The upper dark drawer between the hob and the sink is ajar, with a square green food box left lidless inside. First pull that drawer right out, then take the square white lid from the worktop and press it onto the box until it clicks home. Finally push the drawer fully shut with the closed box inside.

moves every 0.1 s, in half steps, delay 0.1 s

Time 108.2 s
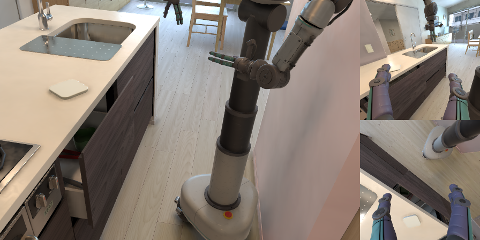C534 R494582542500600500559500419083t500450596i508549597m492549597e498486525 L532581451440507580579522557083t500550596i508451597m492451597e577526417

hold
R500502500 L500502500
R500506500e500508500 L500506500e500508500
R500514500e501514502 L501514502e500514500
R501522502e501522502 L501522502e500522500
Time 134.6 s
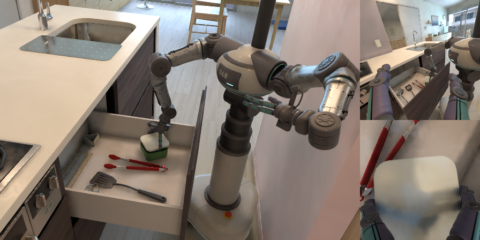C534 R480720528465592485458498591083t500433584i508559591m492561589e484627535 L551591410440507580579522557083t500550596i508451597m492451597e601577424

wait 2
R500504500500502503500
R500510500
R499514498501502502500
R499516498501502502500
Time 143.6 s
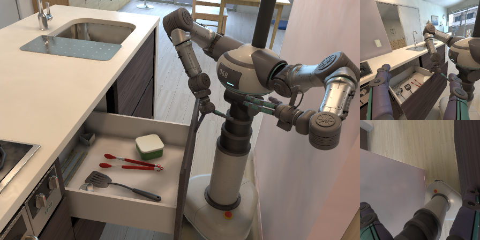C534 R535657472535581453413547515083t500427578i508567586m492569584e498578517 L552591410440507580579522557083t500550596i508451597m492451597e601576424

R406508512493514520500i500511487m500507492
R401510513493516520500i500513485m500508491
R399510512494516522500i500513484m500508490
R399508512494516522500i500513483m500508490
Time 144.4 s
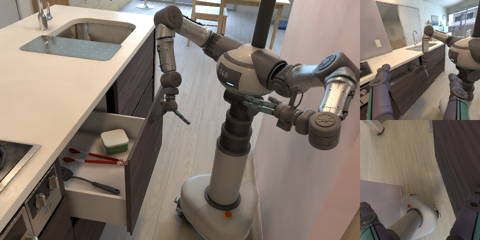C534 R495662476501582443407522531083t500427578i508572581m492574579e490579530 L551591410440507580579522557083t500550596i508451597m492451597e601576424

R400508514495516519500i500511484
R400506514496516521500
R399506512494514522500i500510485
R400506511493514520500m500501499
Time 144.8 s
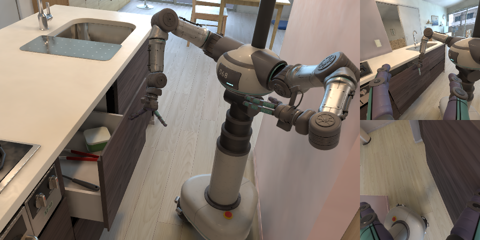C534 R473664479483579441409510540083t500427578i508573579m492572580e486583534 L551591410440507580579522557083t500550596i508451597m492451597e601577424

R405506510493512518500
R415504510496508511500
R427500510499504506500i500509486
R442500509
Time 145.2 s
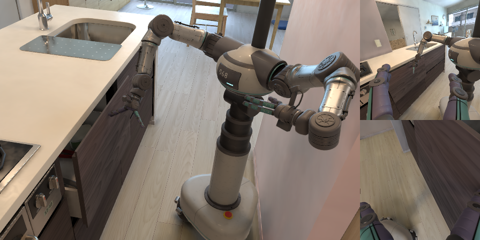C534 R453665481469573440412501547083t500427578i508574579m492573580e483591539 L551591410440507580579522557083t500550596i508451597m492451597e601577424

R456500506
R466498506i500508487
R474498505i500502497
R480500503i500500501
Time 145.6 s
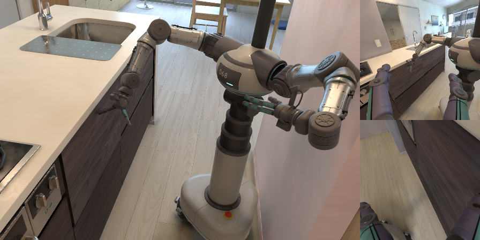C534 R443665483468573440412500548083t500427578i508574578m492573579e481596542 L551591410440507580579522557083t500550596i508451597m492451597e601577424

R484500502i500499501
hold
R490502500i500500501
hold
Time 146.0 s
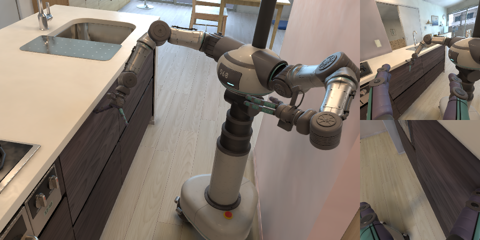C534 R440665484466573441413499549083t500427578i508572580m492573579e480597542 L552591410440507580579523557083t500550596i508451597m492451597e601577424

L497500500
R495502496i500502498
R502498496
R514494495i500503496
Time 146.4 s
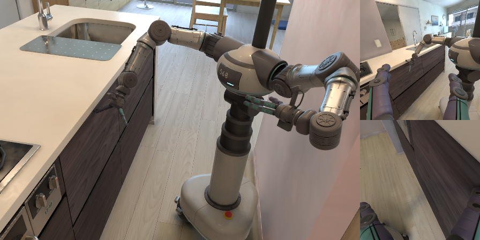C534 R440665484465573441413498549083t500427578i508571582m492573579e481597542 L552591410440507580579523557083t500550596i508451597m492451597e601577424

R534488492
R554480491i500501499
R561478491i500501499
R558480493i500501499
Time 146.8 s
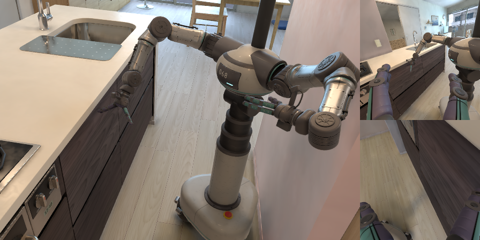C534 R446662482467573440412500548083t500427578i508572581m492573579e482591540 L552591410440507580579522557083t500550596i508451597m492451597e601577424

R542484495
R526490498
hold
R503498500
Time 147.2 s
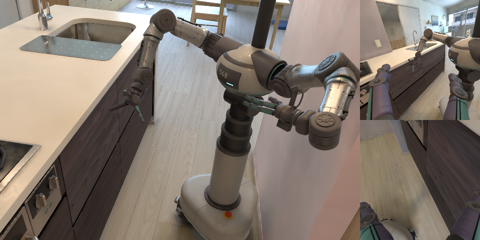C534 R456659481467573440412500548083t500427578i508573580m492573579e485584538 L552592410440507580579522557083t500550596i508451597m492451597e601577424

hold
hold
hold
hold
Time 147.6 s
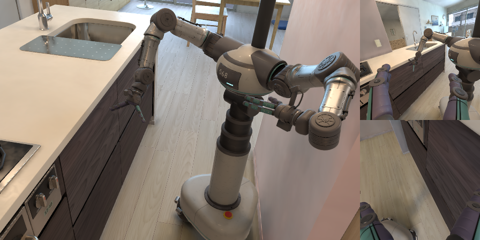C534 R456659481467573440412500548083t500427578i508573580m492573579e485584538 L552592410440507580579522557083t500550596i508451597m492451597e601577424

hold
hold
hold
hold
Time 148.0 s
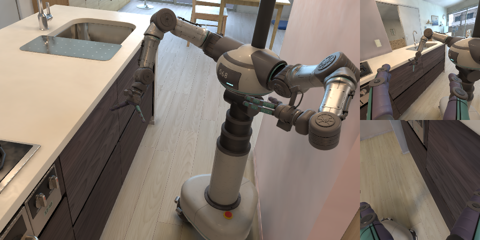C534 R456659481468573440412500548083t500427578i508573580m492573579e485584538 L552592410440507580579522557083t500550596i508451597m492451597e601577424

done
